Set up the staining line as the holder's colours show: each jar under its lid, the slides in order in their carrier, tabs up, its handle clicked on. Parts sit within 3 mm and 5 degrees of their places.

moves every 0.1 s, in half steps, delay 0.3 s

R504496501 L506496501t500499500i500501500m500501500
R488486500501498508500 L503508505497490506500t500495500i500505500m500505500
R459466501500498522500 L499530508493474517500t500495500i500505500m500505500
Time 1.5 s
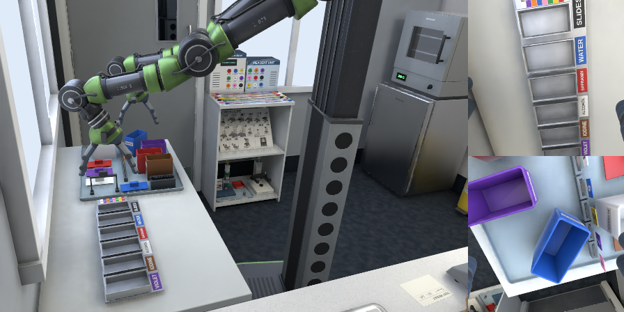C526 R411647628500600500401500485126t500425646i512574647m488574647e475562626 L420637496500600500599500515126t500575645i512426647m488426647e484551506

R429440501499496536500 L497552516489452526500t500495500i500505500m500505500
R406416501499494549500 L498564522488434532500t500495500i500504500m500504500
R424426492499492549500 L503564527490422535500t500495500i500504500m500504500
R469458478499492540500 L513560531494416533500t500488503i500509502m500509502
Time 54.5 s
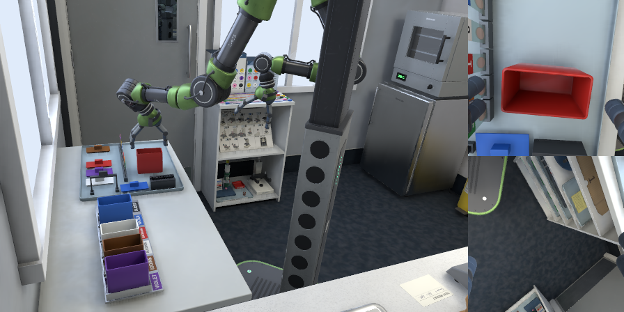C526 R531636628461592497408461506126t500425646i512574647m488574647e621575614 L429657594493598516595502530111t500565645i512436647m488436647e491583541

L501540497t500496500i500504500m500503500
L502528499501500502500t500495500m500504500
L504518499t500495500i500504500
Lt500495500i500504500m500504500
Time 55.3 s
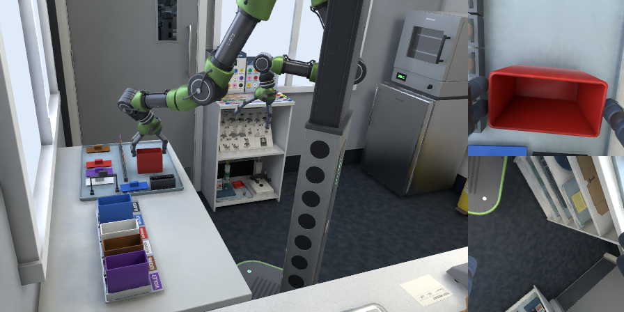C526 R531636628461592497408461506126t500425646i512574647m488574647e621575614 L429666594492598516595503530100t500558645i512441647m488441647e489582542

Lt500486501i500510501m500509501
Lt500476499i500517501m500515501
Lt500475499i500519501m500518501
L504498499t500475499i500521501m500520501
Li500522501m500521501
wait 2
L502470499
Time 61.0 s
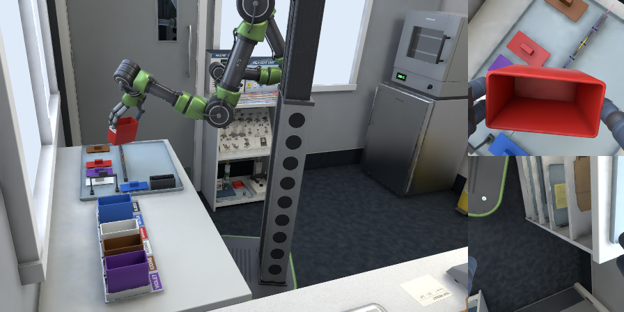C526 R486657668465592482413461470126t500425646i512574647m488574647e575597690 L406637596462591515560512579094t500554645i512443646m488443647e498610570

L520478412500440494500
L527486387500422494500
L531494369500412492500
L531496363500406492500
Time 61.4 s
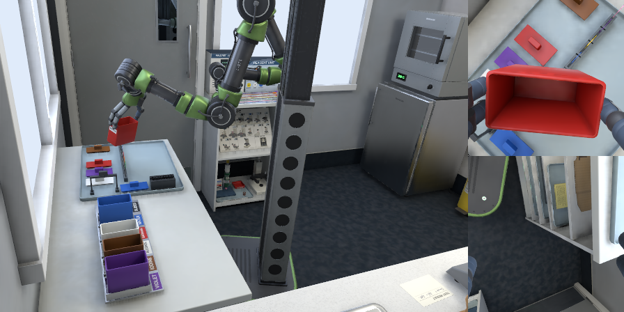C526 R486657668465592482413461470126t500425646i512574647m488574647e575597690 L406635592462592511551511585094t500554645i512443646m488443647e500611569

L529498361502406492500
L529498361502404492500
L529500359504404492500
L527498359504404494500
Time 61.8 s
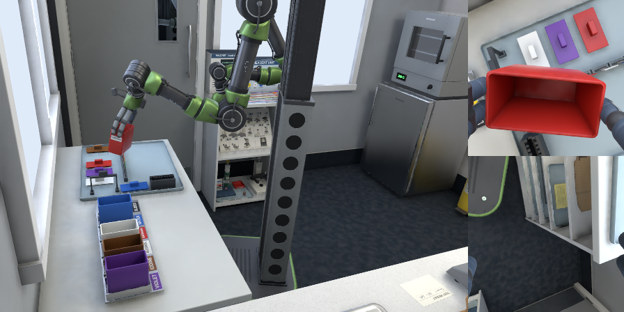C526 R486657668465592482413461470126t500425646i512574647m488574647e575597690 L411634570465593493505509599094t500554645i512443646m488443647e508612567

L527498359506404494500
L527498357506404496500
L527498357506404496500
L527498355506404498500
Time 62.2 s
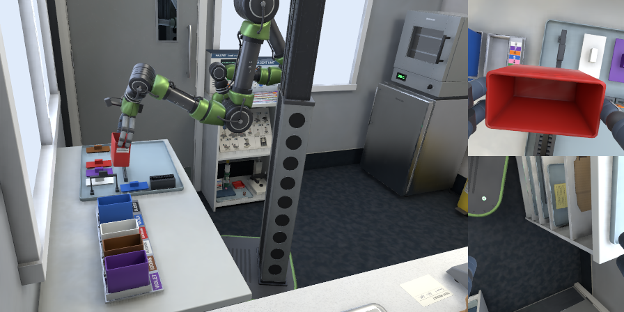C526 R486657668465592482413461470126t500425646i512574647m488574647e575597690 L415634547477595480454507588094t500554645i512443646m488443647e512613566

L527498355508404498500
L527498355508404500500
L527498353508404500500
L527498353506404502500
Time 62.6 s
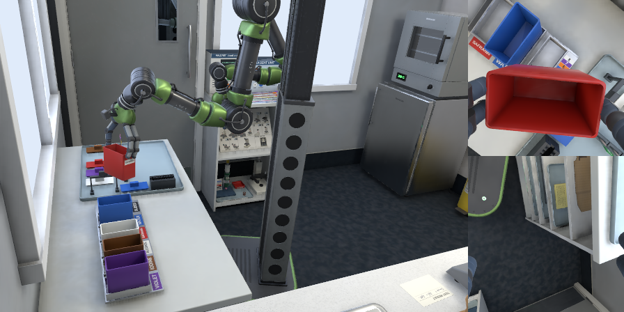C526 R486657668465592482413461470126t500425646i512574647m488574647e575597690 L420634523491597476415505552094t500554645i512443646m488443647e511613564

L529500353506404502500
L527508359506408504500
L521548392504430502500
L514592432500456502500
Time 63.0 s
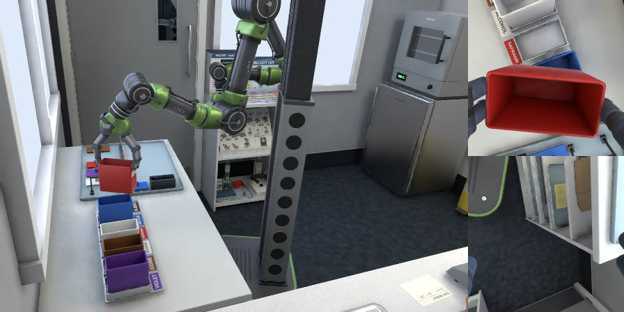C526 R486657668465592482413461470126t500425646i512574647m488574647e575597690 L425634497505598481400504494094t500554645i512443646m488443647e505611556

L507618470
L504614490
L502580500
hold
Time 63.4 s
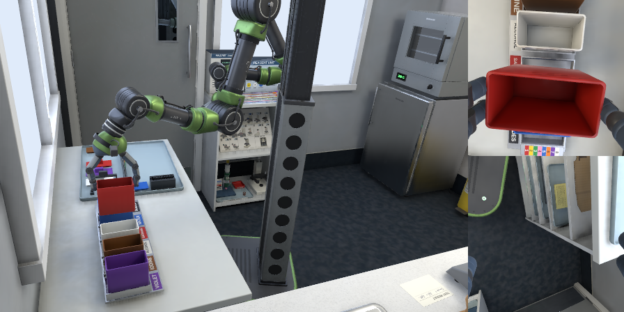C526 R486657668465592482413461470126t500425646i512574647m488574647e575597690 L428643483509599485407503464094t500554645i512443646m488443647e502610552

L502514502
L502504502500500500500
hold
hold
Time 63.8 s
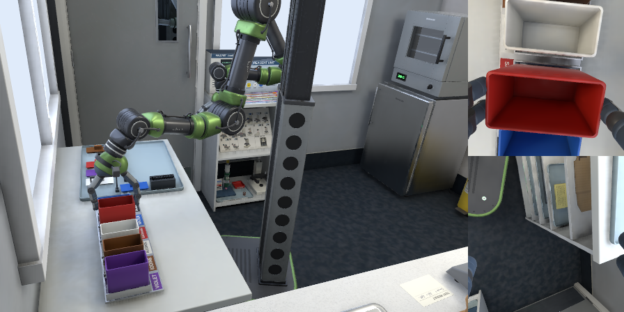C526 R486657668465592482413461470126t500425646i512574647m488574647e575597690 L428656482509598485407503462094t500554645i512443646m488443647e504610554

L502506500
L502516502
L502522502
L502524502
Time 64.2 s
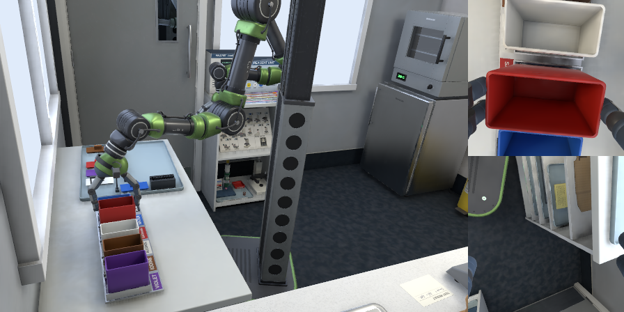C526 R486657668465592482413461470126t500425646i512574647m488574647e575597690 L428656482509598485407503462094t500554645i512443646m488443647e504610554

L502526502
L502530500
L502530502
L502524502
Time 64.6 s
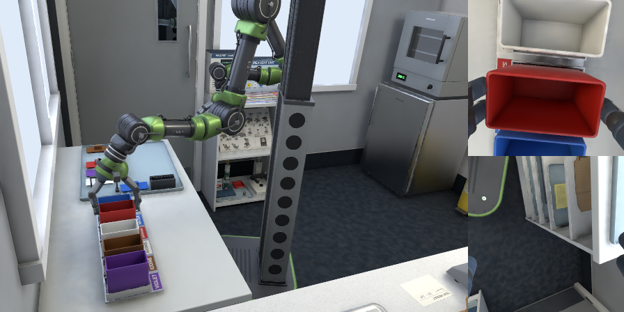C526 R486657668465592482413461470126t500425646i512574647m488574647e575597690 L428661482509598485407503462094t500554645i512443646m488443647e504611554

L502514502
hold
hold
hold
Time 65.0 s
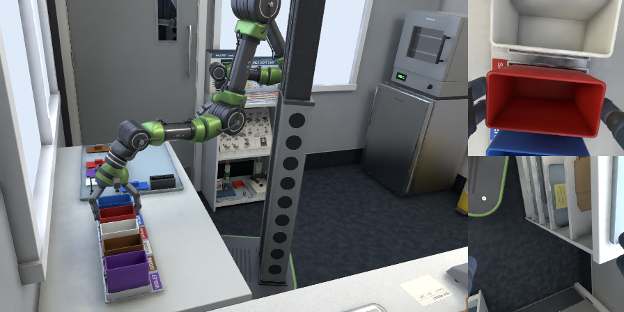C526 R486657668465592482413461470126t500425646i512574647m488574647e575597690 L428665482509598485407503462094t500554645i512443646m488443647e505611554

L502500500502500502500t500488500i500511501m500510501
Lt500499500i500500501m500500501
Lt500501500i500498500m500498500
L502496502t500502500i500497500m500497500
L502476502t500503500i500497500m500497500
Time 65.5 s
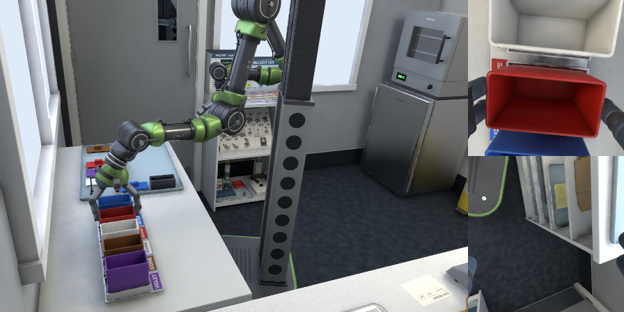C526 R486657668465592482413461470126t500425646i512574647m488574647e575597690 L428665482509599485407503462096t500555645i512442646m488442647e504611554

L502450504500502500500t500498501i500505500m500504500
L500422518500512500500t500498501i500512500m500511500
L497410540500524500500t500499500i500512500
L496428582500548498500i500512500m500511500
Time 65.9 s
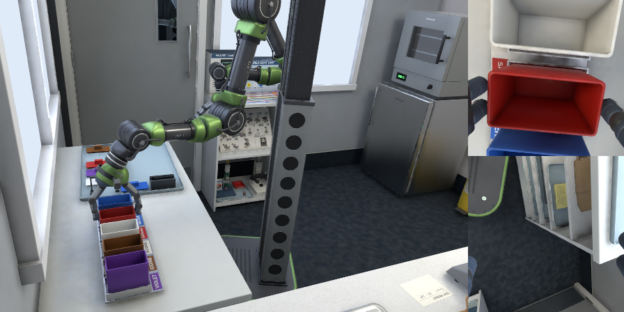C526 R486657668465592482413461470126t500425646i512574647m488574647e575597690 L428663482508599486407502462101t500558645i512440647m488440647e505611554

L495458620500570498500i500512500m500511500
L493484646500586498500i500512500m500511500
L490494656500592498500i500512500m500511500
L490498660500596498500i500512500m500512500
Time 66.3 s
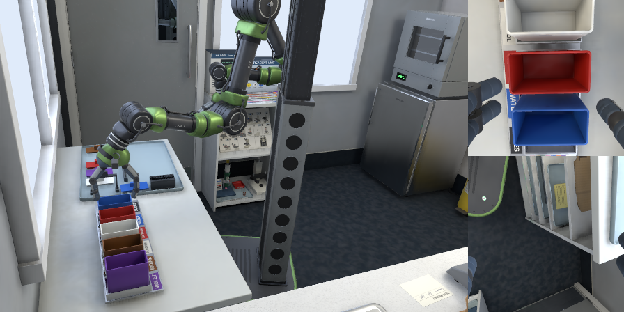C526 R486657668465592482413461470126t500425646i512574647m488574647e575597690 L427651493506598484401503484084t500557645i512456647m488454647e508612558

L490500660500596500500i500512500m500512500
L490500660502596500500i500512500m500512500
L490502658502596500500t500498500i500503500m500505500
L490514658502596498500t500488500i500505498m500505498
